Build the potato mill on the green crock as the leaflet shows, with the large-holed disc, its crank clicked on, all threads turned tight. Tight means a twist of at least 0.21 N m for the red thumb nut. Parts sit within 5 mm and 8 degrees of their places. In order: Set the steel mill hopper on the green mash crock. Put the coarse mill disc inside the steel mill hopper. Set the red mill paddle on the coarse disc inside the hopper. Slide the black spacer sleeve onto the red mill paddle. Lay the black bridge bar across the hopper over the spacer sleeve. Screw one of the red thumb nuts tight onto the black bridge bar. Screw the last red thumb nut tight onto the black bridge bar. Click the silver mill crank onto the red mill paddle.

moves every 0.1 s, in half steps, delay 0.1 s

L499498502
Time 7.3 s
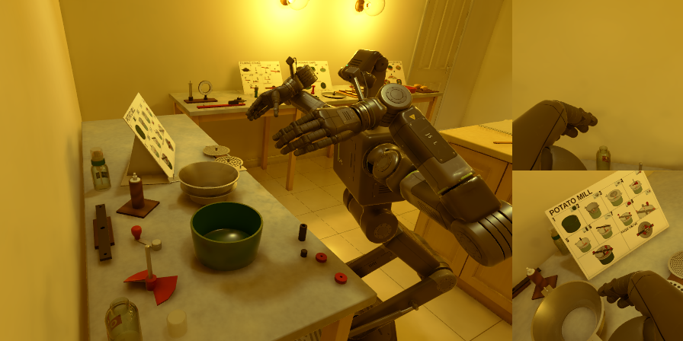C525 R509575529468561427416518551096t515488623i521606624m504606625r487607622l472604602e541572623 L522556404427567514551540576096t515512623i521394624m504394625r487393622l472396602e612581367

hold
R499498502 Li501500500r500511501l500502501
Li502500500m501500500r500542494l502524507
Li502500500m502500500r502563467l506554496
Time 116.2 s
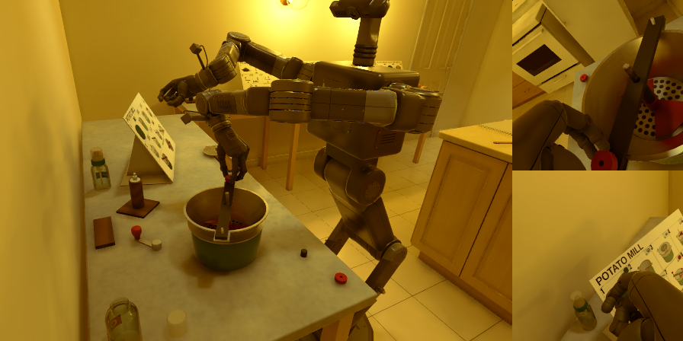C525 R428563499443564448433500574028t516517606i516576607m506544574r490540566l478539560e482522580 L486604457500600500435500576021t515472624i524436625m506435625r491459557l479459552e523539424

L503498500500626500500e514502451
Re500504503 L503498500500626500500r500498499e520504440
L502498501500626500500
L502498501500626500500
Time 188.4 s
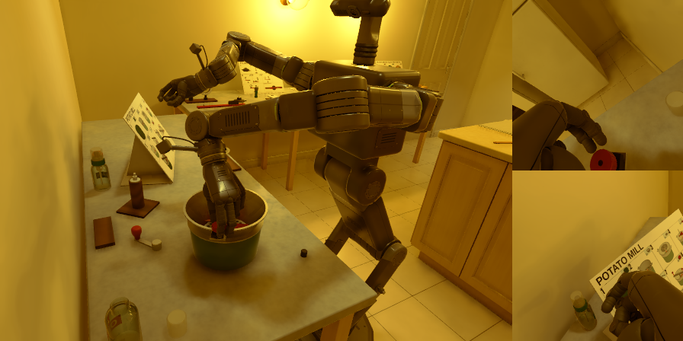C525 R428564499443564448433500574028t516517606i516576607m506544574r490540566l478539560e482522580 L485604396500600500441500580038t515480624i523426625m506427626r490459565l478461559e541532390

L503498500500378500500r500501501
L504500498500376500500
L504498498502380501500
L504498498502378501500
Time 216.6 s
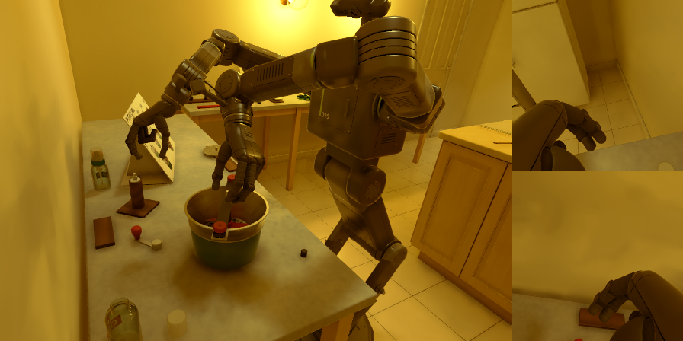C525 R437583434508595469403501478042t515518624i523574626m506575625r490540566l478539560e473522531 L489575386464590475442500581044t515483624i523423626m506424625r490460565l478461558e557509385

R506634469525444514500i500501500 L532448437480542540500
R506630472524446515500 L534468431484538538500
R506626475522448517500 L531486431489534534500e627552437
R506616479518454516500 L525496446491526526500e600556453
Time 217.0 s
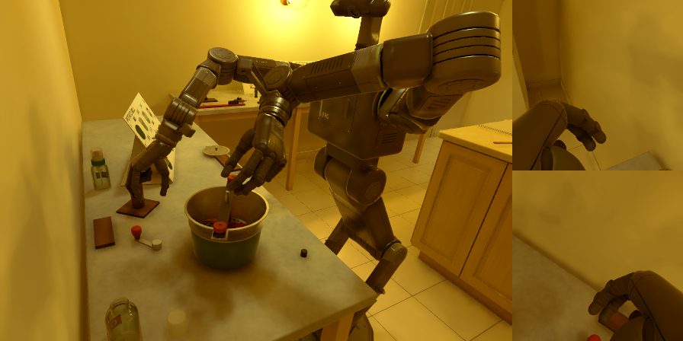C525 R438608427508599489418500443041t515519624i524575626m506574625r490540567l478539560e473536520 L494564374436573478467499594044t515483624i523423626m506424625r490460566l478460560e581509372

R502600487510468513500 L513498472494514515500
R501572496506480509500
R499538502
L500498507500500500500
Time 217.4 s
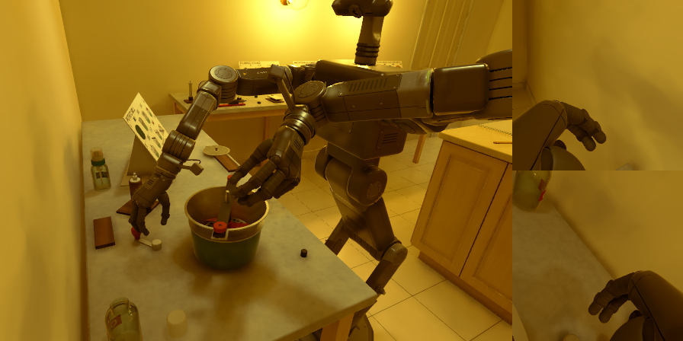C525 R438629424501600500434500425041t515519624i524575626m506574625r490540567l479539560e475549512 L497564367425564484478500598044t515483624i523423626m506424625r490460566l478460560e594516366

hold
R503496502
R503500502
R505522504
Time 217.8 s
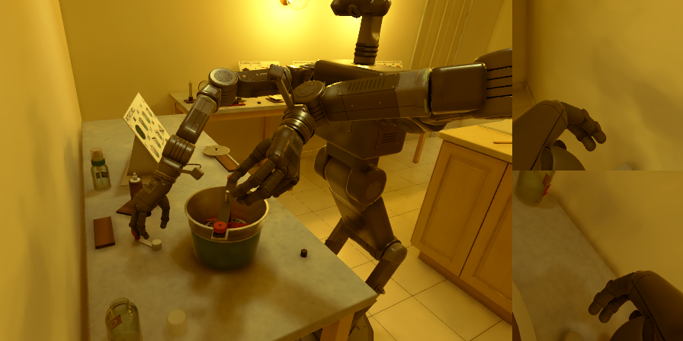C525 R438630424500600500435500424041t515519624i524575626m506574625r490540567l479539560e475550512 L497564368425564484479500598044t515483624i523423626m506424625r490460566l478460560e594516366

R508548503t500502500i500497500m500498500
R508556503t500504500r500500499 L499496504
R505548504t500501500i500498500
R500526503500500500500t500504500i500495500m500495500
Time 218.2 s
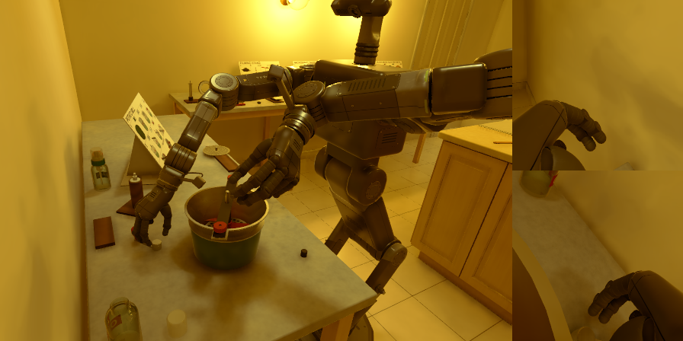C525 R439637424500600500435500424037t515520624i524573626m506573625r490540566l479539560e476554510 L497564368425564484478500598044t515483624i523423626m506424625r490460566l478460560e594516366

Rt500504500i500495500
Ri500494500m500495500
Rt500504500i500494500m500495500
Rt500504500i500494500m500495500
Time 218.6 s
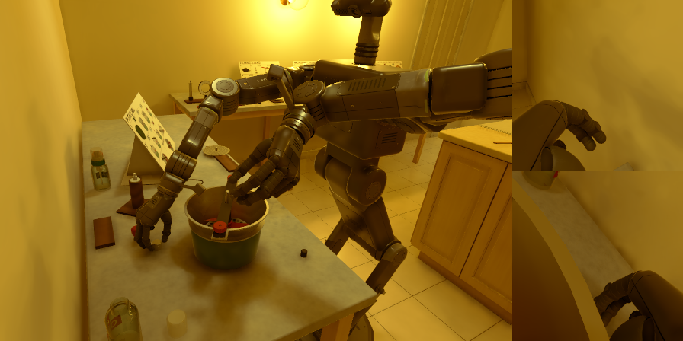C525 R439641424500600500435500424028t515525624i524567626m506568625r490540566l479539560e477557509 L497564367425564484478500598044t515483624i523423626m506424625r490460566l478460560e594516366

Rt500504500i500494500m500495500
Rt500502500i500494500m500498500
Ri500499500
Rt500510497i499497498m500496498r500500499l500500499
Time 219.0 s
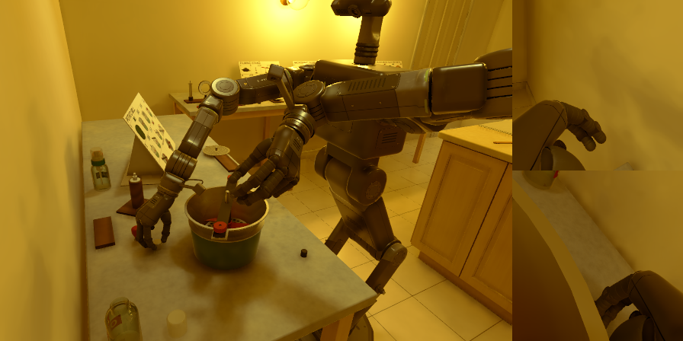C525 R439641424500600500435500424021t515526625i524561626m506564626r490540566l479539560e477557509 L497564367425564484478500598044t515483624i523423626m506424625r490460566l478460560e594516366

Rt501518495i499493497m500493497r500500497l501500497
Rt501516495
Rt501515496m499492497r500500497l501501497
Ri498493498r500500497l501501497
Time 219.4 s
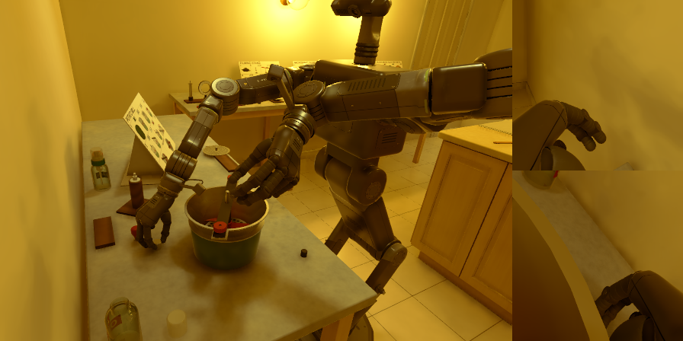C525 R439641424500600500435500424018t516529624i524560625m507563625r490540563l479539557e477557510 L497564367425564484478500598044t515483624i523423626m506424625r490460566l478460560e594516366

hold
R502486504m500492497r500500497l500500498
R502472504
R500452503r500501497l500500498
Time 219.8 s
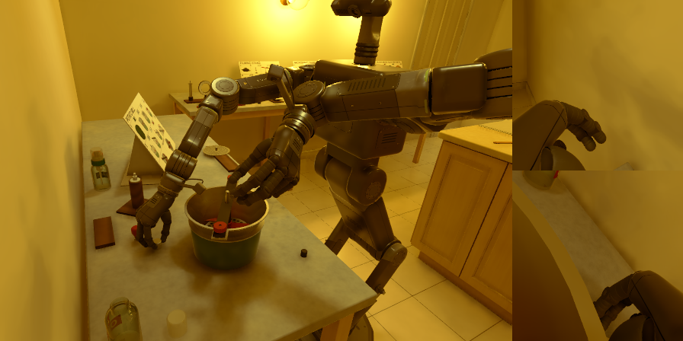C525 R439640424500600500435500424018t515529624i524560625m506563625r490540560l479540554e477557510 L497564367425564484478500598044t515483624i523423626m506424625r490460566l478460560e594516366

R502440501
R500452503
Rt501516496r500501499l500501499
R503496502t502518495i499492497m500490496
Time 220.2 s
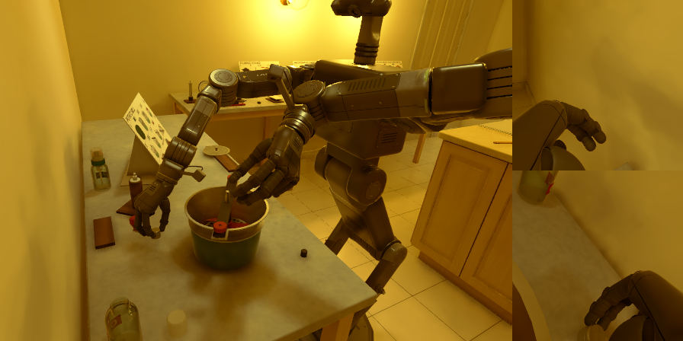C525 R439631424500600500435500424018t515529624i524560625m506563625r490541557l479540552e475550512 L497564368425564484478500598044t515483624i523423626m506424625r490460566l478460560e594516366

Rt502520494i498491497m500489495r499501499l500501499
Rt502520493i498490497m500488495r499501499l500501499
R500496503i498491497
R500492503r500501499
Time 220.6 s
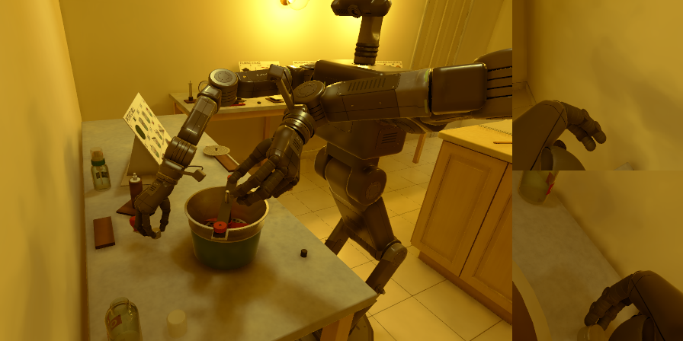C525 R439631424500600500435500424017t515529624i524560625m506563625r490542556l478541551e475550512 L496564367425564484478500598044t515483624i523423626m506424625r490460566l478460560e594516366

R505468504
R508436503502500501500e496454509
R513404502e493432512
R519386504503500502500
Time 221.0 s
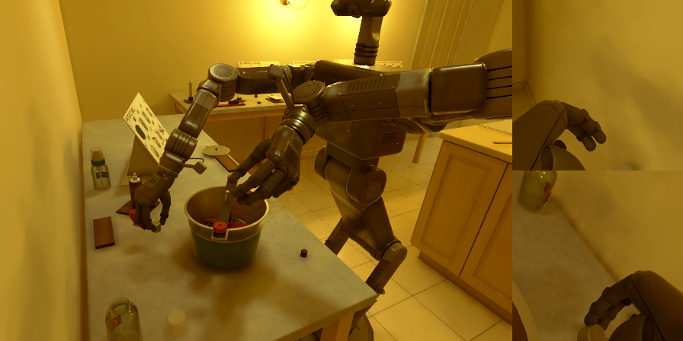C525 R440626424500600500435500424017t515530624i524560625m507564625r490543556l478542551e474546513 L496564367425564484478500598044t515483624i523423626m506424625r490460566l478460560e594516366

R525372504502500504500
R528370503
R535374506503500502500
R548378506503500502500
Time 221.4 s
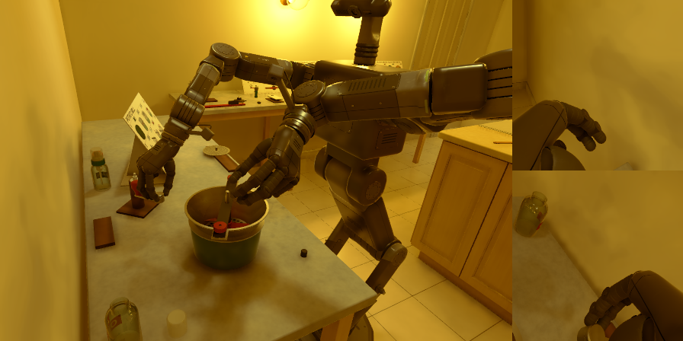C525 R444603424497600501435499424017t515530624i524560625m507564625r490543556l478542551e474531517 L497564367425564484478500598044t515483624i523423626m506424625r490460566l478460560e594516366

R572398507503500502500
R595420506503500502500
R617452510503500502500e524438498
R627476510502500504500e526446489
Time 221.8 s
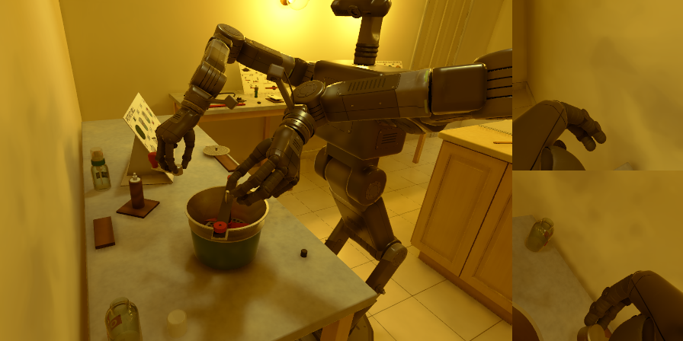C525 R459581425495600504434500424017t515530624i524560625m507564625r490543556l478542551e477517520 L497564367425564484478500598044t515483624i523423626m506424625r490460566l478460560e594516366

R624496510503500502500e525458484
R616506509503500502500
R580528507
R546548505t502517495i499492497m499489495
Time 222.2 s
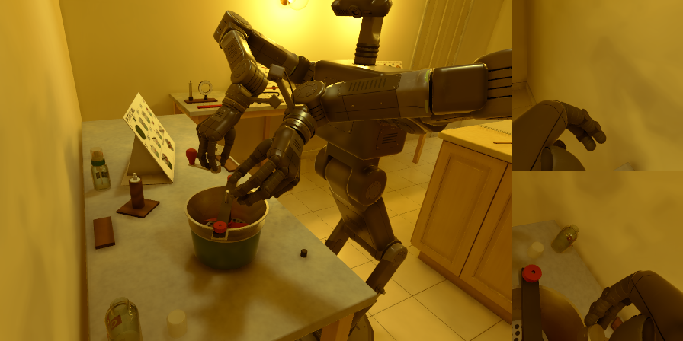C525 R483581426493600505434499425017t515530624i524560625m507564625r490543556l478542551e482508517 L497564367425564484478500598044t515483624i523423626m506424625r490460566l478460560e594516366

R516542505t502519494m499488495
R505520504t501514496i499494498m499491496
Rt501515496m500490496
Rt501514496m500491496
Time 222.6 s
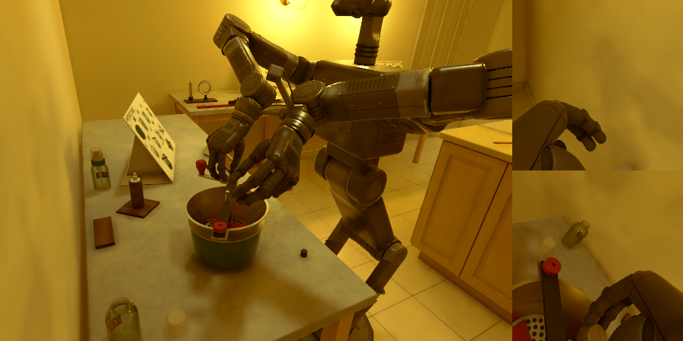C525 R486588427493600505434500425017t516529624i524559625m506563625r490543556l478542551e482510514 L496564367425564484478500598044t515483624i523423626m506424625r490460566l478460560e594516366

hold
hold
hold
R499496504
R498496506
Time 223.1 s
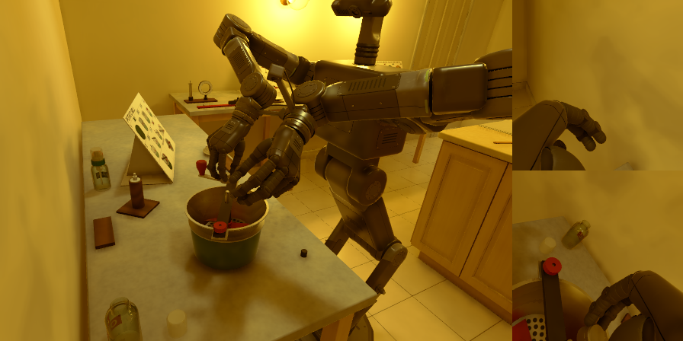C525 R486588427493600505434500425017t515529624i524559625m506563625r490543556l478542551e482510514 L497564367425564484478500598044t515483624i523423626m506424625r490460566l478460560e594516366

hold
hold
hold
R506510502502500504500
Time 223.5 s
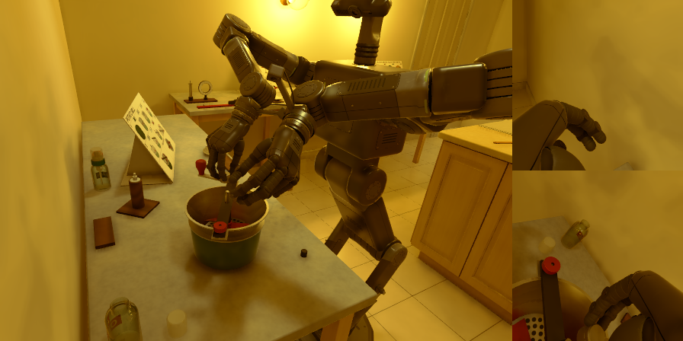C525 R486588427493600505434500425017t515529624i524559625m506563625r490543556l478542551e482510514 L497564368425564484478500598044t515483624i523423626m506424625r490460566l478460560e594516366

R512522501504500505500
R512532501
R509528502
hold
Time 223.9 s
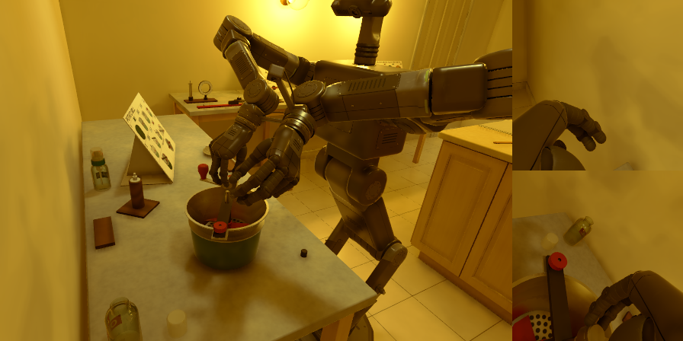C525 R487591427491599507434500425017t515529624i524559625m506563625r490543556l478542551e483511511 L497564367425564484478500598044t515483624i523423626m506424625r490460566l478460560e594516366

R502504504
hold
hold
hold
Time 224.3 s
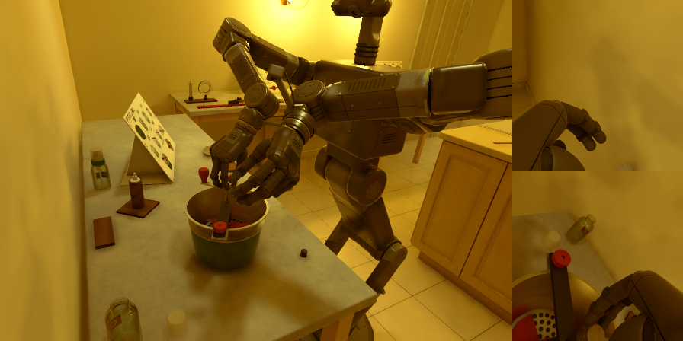C525 R488594427491599507434500425017t515529624i524559625m506563625r490543556l478542551e482513510 L497564368425564484478500598044t515483624i523423626m506424625r490460566l478460560e594516366

R500502503
R499508504
R499512504
R500514503
hold
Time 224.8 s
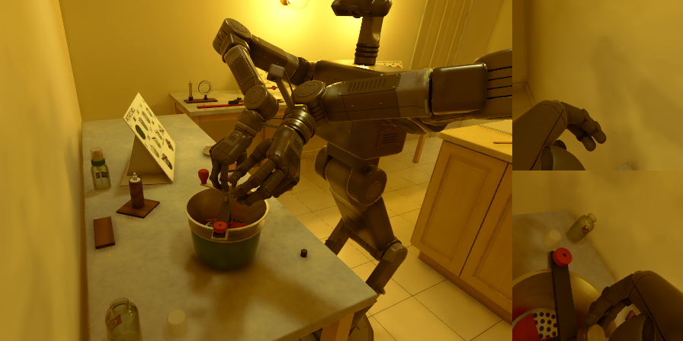C525 R487595427491599507434500425017t515529624i524559625m506563625r490543556l478542551e482514510 L497564367425564484478500598044t515483624i523423626m506424625r490460566l478460560e594516366

hold
R500498503
hold
hold
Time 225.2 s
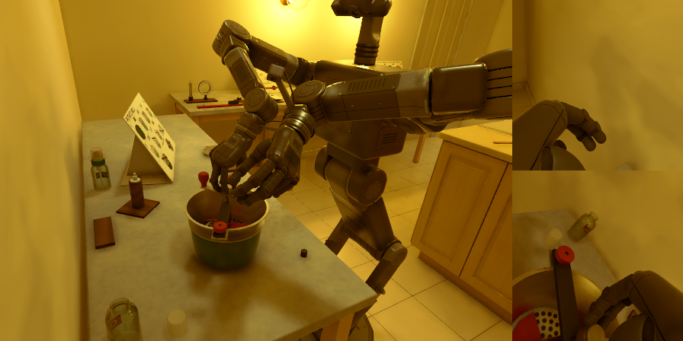C525 R487597427491599507434500425017t515529624i524559625m506563625r490543556l478542551e482514510 L497564367425564484478500598044t515483624i523423626m506424625r490460566l478460560e594516366

hold
R500502503
R500506503t501511497i499496499m500493497
R502506504t500504499i500499500m500498499
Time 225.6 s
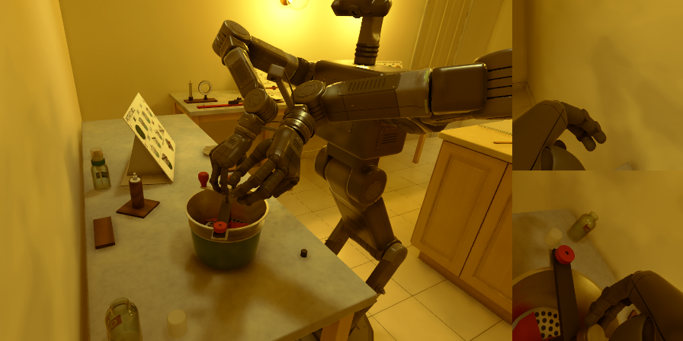C525 R487597427491599507434500425018t515529624i524559625m506563625r490543556l478542551e482515510 L497564367425564484478500598044t515483624i523423626m506424625r490460566l478460560e594516366

Rt500499500i500501500m500501500
Rt500499500i500501500m500501500
R500498503t500498500i500502500m500502500
Rt500498500i500502500m500502500
R500496503t500495500i500507500m500505500r500499501l500499501
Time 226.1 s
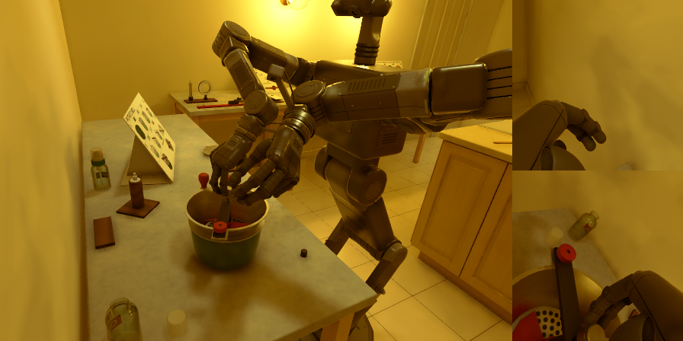C525 R487598427491599507434500425022t515527624i524561625m506565626r490543556l478542551e482515509 L497564367425564484478500598044t515483624i523423626m506424625r490460566l478460560e594516366

R499490504496500495500t500495500i500509500m500506500r500497503
R498480506492500491500r500498506l501498505
R494474508490500487500t500499500i499504500l501499504
R494474508490500487500t500505500i499496500m500496500r500500507l501499507
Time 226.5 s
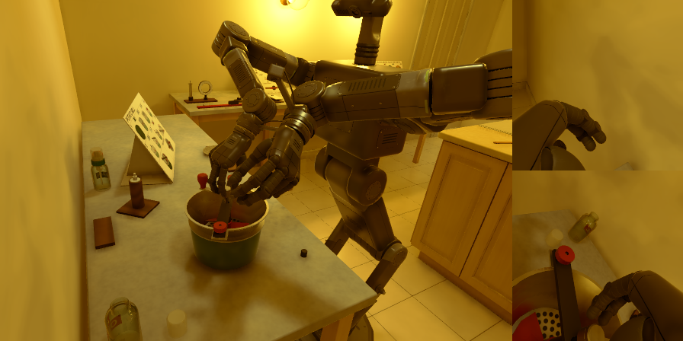C525 R487597427494600505434500425034t515522624i524570625m506571626r490540559l478540553e481515512 L497564367425564484478500598044t515483624i523423626m506424625r490460566l478460560e594516366

R496484505492500491500t500506500m500494500
R502494504i500495500m500494500
Rt500504500i500495500m500494500 L502498501
Rt500504500i500495500m500494500
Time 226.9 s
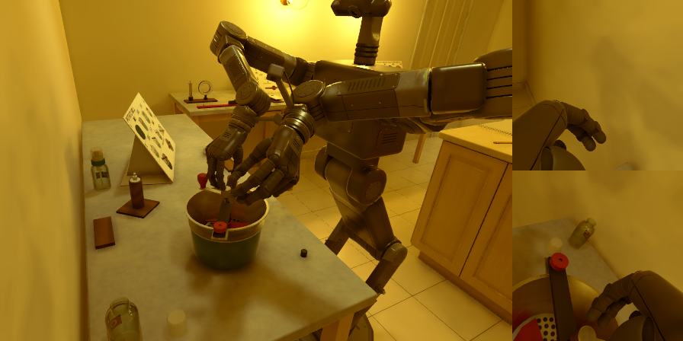C525 R487594428500600500434500425025t515527624i524566625m506567626r490540566l479539560e479515516 L496564368425564484479500598044t515483624i523423626m506424625r490460566l478460560e594516366

Rt500504500i500495500m500494500
Rt500504500i500494500m500494500
Rt500504500i500495500m500494499
Rt500504500i500494500m500494499
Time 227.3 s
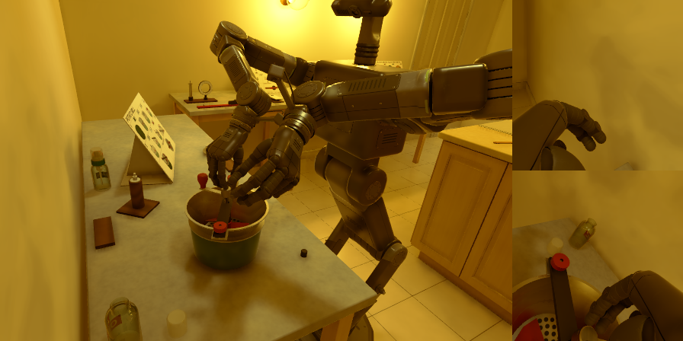C525 R487594427500600500434500425015t515531624i524561626m506560626r490540566l479539560e479515517 L497564367425564484478500598044t515483624i523423626m506424625r490460566l478460560e594516366

Rt500504500i500494500m500494500
Rt499504500i500494500
Rt499504500m500497500
Rt500505500
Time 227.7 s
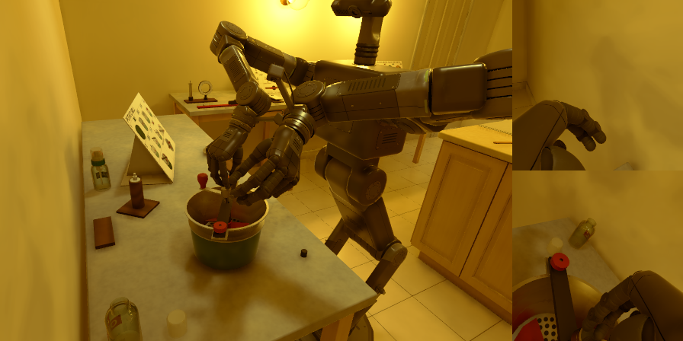C525 R487594428500600500434500425001t515536624i524553626m506552626r490540566l479539560e479515517 L497564367425564484478500598044t515483624i523423626m506424625r490460566l478460560e594516366

R500504503t500505500
R500512503t500501499i500499499
R500516503t501506497i499496498m500496498r500500499l500500499
R500520503t501514495i498493497m499493497r500500497l500500497
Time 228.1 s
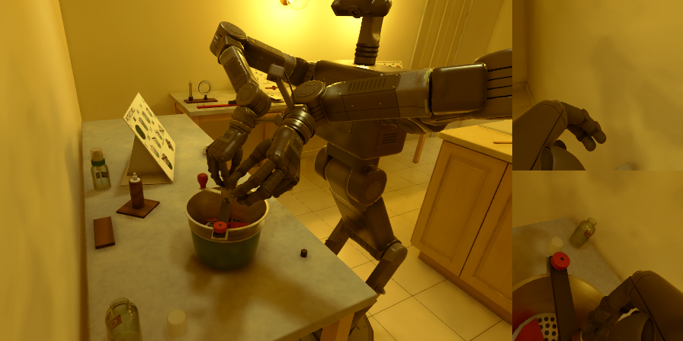C525 R487595427500600499434500424000t515540625i524551626m506551625r490540566l479539560e479516516 L497564367425564484478500598044t515483624i523423626m506424625r490460566l478460560e594516366

R501526506t502522492i497490496m499490495l501500497
R499530504t503522491r500500497
R496530502r500500497l501501497
R496530502
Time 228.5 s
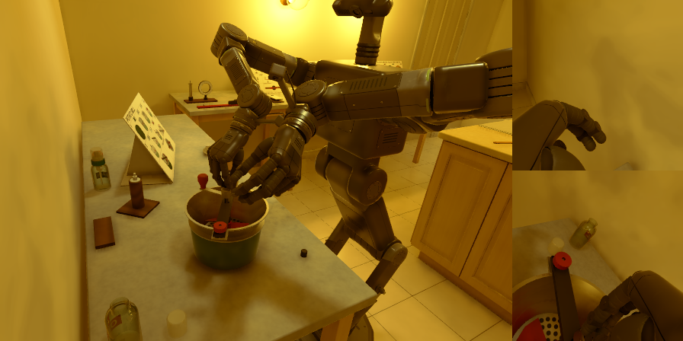C525 R487595428499600499435499424000t514542624i523549625m506548624r490540563l479539557e478517516 L497563368425564483478500598044t515483624i523423626m506424625r490460566l478460560e594516366

Rr500500497l500500498
Rr500501497l500500498
hold
hold
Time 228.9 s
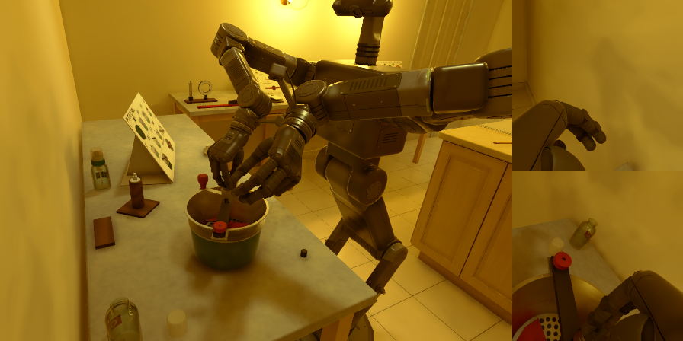C525 R487595427499600499435499424000t514542624i523548625m506548624r490541559l479540553e479517516 L497563368425564483478500598044t515483624i523423626m506424625r490460566l478460560e594516366

R495532504r500501498l500501498e500510490
R495534504
hold
Rt503520492r499501499l500501499
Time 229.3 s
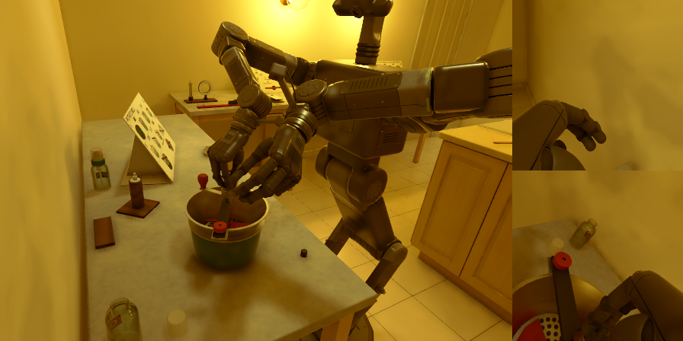C525 R487595427499600498435498424000t514542624i523548625m506548624r490542557l478541551e479516516 L497563368425564483478500598044t515483624i523423626m506424625r490460566l478460560e594516366

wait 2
R496510502t503516493i498494497m499495496r500501500l500500501
R496492502t502502498i501507501m500507500r500498502l501499503
R496486502t501486500i503520502m501520501r500499505l501498507
Rt500479502i501520501m501517501r500498509l500498505
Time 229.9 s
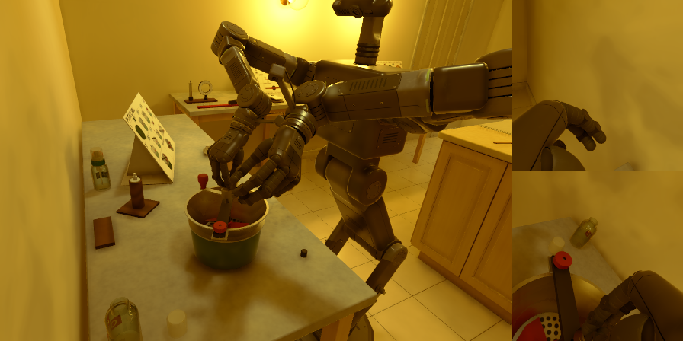C525 R487595427500600500434500424000t515543623i523550625m505550624r490542557l478541552e479515516 L497564367425564484478500598044t515483624i523423626m506424625r490460566l478460560e594516366

Rt499481502i499516500m500516501
Rl500500502
hold
R499498502l501500502
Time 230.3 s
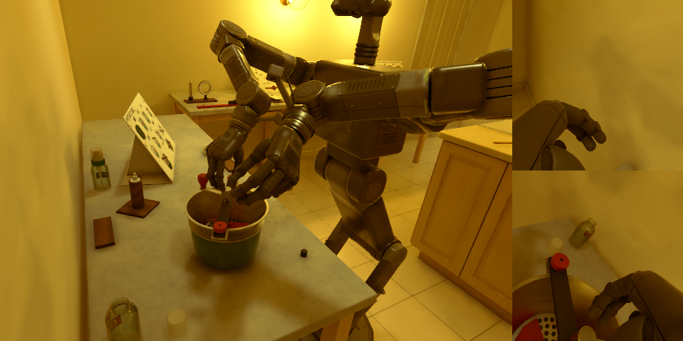C525 R487594428500600500434500424033t515523625i524571626m506570625r490540565l478539557e479514516 L497564368425564484479500598044t515483624i523423626m506424625r490460566l478460560e594516366

hold
hold
hold
R502500504
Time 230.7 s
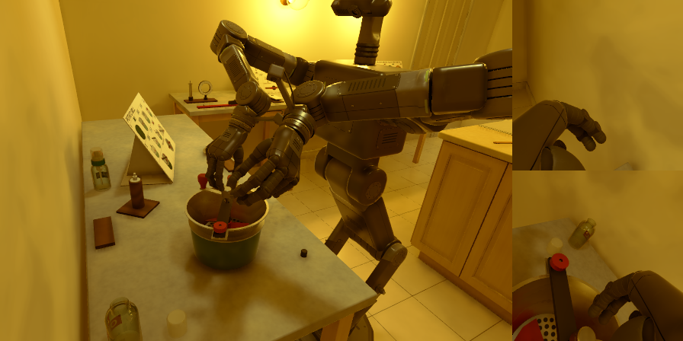C525 R487594427500600500434500425035t515522625i523572626m506572625r490540566l479539559e479515516 L497564367425564484478500598044t515483624i523423626m506424625r490460566l478460560e594516366

R502508504
R502516504
R500522503
R500522503t500504500i500496500m500497500
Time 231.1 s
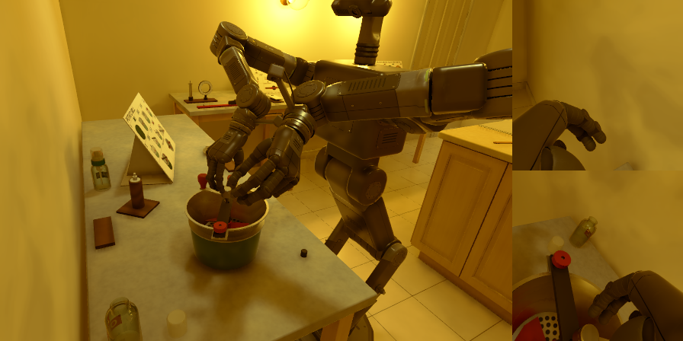C525 R487596428500600500434500424035t515522625i523572626m506572625r490540566l479539559e479516516 L497564367425564484478500598044t515483624i523423626m506424625r490460566l478460560e594516366

R500514503t500506500i500494500m500495500
Ri500494500m500495500
Rt500505500i500493500m500495500
Rt500505500i500493500m500495500
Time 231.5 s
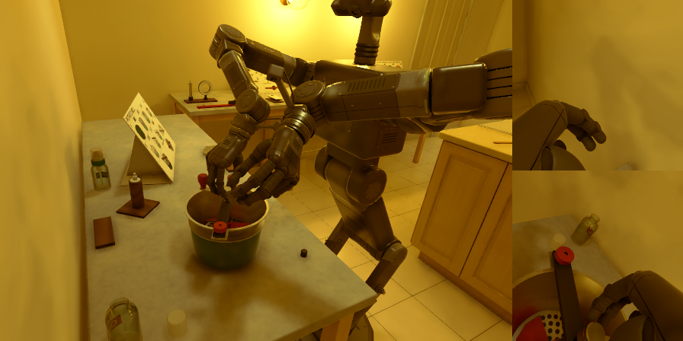C525 R487599428500600500434500424024t515527625i523566626m506567625r490540566l479539559e478518515 L496564367425564484478500598044t515483624i523423626m506424625r490460566l478460560e594516366

Rt500505500i500493500m500495500
Rt500503499i500497499m500498499
Rt501511497i499494498m500496498r500500498l500500499
Rt502518494i499492496m500493496r500500497l501500497
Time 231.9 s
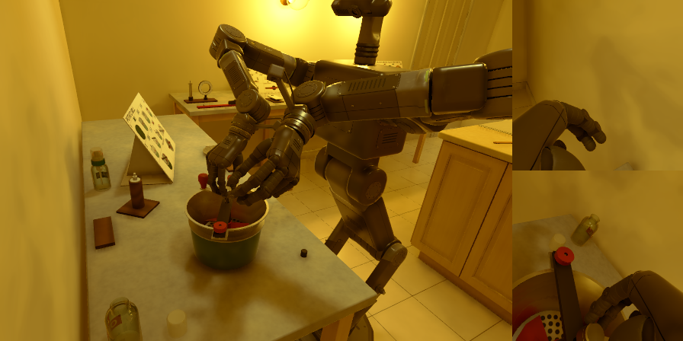C525 R487598427500600500434500424020t515528625i524562626m506564626r490540566l479539559e478517515 L497564367425564484478500598044t515483624i523423626m506424625r490460566l478460560e594516366

Rt502520493i499491496m500492496
Rt502520494i498489497m500491497r500500497l501501497
Ri498489497r500500497
Rl500500498
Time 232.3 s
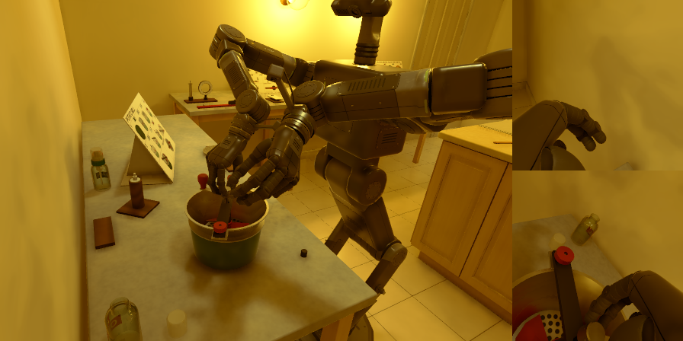C525 R487599428500600500434500425018t515530624i524562626m506564625r490540562l479540556e478518515 L496564367425564484478500598044t515483624i523423626m506424625r490460566l478460560e594516366

Rr500500497l500500498
hold
Rr500501497l500501498
R502496501
R502490501
